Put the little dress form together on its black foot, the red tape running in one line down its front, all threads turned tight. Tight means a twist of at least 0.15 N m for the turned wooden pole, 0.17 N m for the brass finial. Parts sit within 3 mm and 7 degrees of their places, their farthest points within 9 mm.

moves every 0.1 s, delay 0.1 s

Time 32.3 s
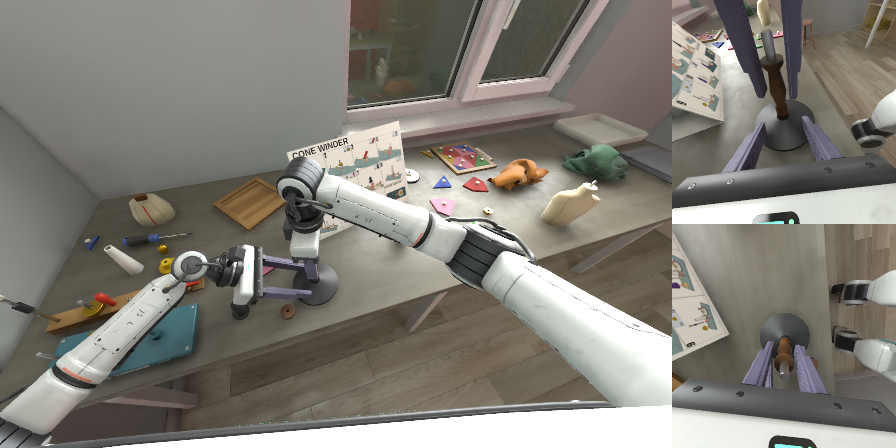C548 R485621322500600501497501400038e555571298 L480635321580558517521500402067e394595242

R500500500500486500500
R500500500500472500500
R500500501500461500500
R500501501500453499500
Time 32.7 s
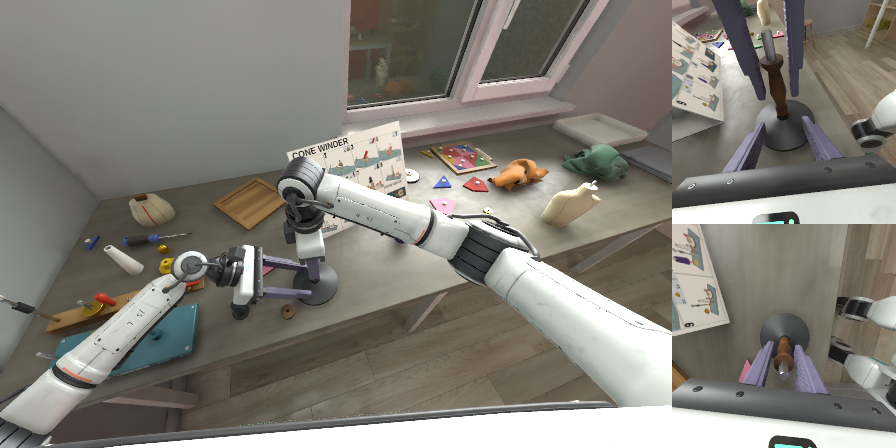C548 R485621322499600501534502406038e556569300 L480635321580558517521500402067e394595242

R500501501500450499500
R500500501500449500500
R500500501500449500500
R500500500500449500500
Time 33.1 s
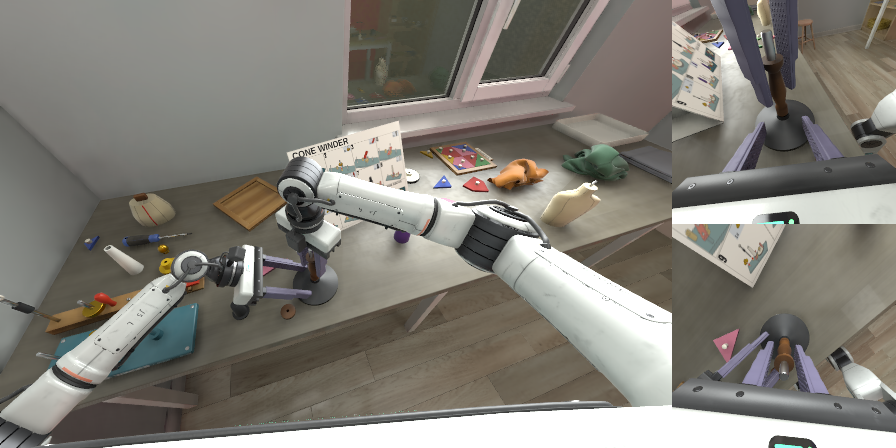C548 R485621322499600501586501448038e557564302 L480635321580558517521500402067e394595242

R500500500500449499500
R500500501500449499500
R500501501500449500500
R500500501500449500500
